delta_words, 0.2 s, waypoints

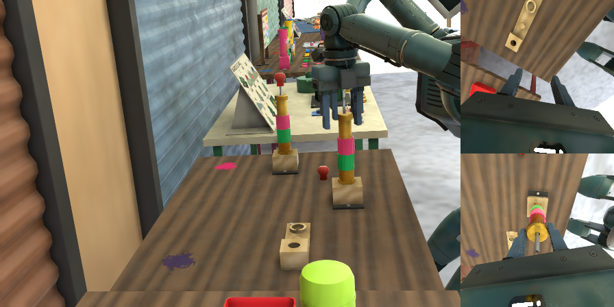R 272 370 1489, 0 100 1, 99 0 15, 42. L 208 304 1167, -1 100 0, 99 1 17, 58. Base. Camera 1339, -3 29 96, 100 10 0

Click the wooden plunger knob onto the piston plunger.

R right 1 down 2 away 1 cw 1 tipright 1 close 11 L right 0 B500500500
